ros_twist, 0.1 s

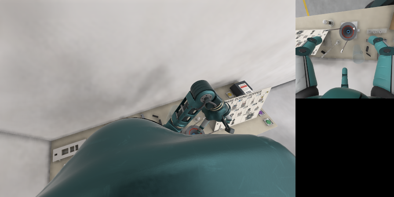R 148 -364 1156, -12 -17 -98, 56 80 -21, 132, tips 0 -73 153, 65 38 153, -65 38 153. Base. Head -20 62. Camera 90 -21 1700, 44 -16 -88, -34 -94 0

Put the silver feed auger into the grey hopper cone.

twist: {linear: {x: 0.079, y: -0.181, z: -0.041}, angular: {x: 0.22, y: -0.03, z: 0.42}}
gripper: {position: 0.116}
thumb: {thumb_x: 0.000, thumb_y: 0.017, thumb_z: -0.001}
index: {index_x: -0.040, index_y: -0.023, index_z: 0.001}
middle: {middle_x: 0.040, middle_y: -0.023, middle_z: 0.001}
cmd_vel: {linear: {x: 0.000, y: 0.000}, angular: {z: 0.00}}
head: {pan: 0.00, tilt: 0.00}
